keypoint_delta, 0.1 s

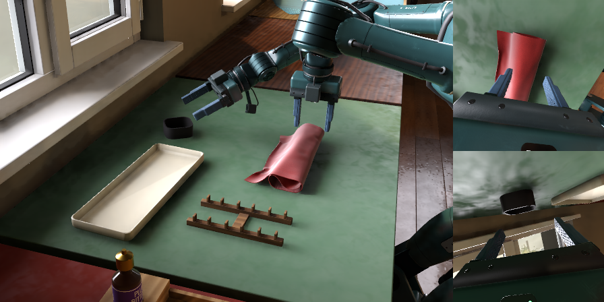R -76 525 1255, -85 43 -29, 32 -1 -95, 100. L 216 520 1155, 2 100 7, 94 1 -33, 63. Base. Camera 1380, 1 46 89, 100 -2 0

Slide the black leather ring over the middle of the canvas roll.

R501499500500499499500499499 L501499500 B518500500
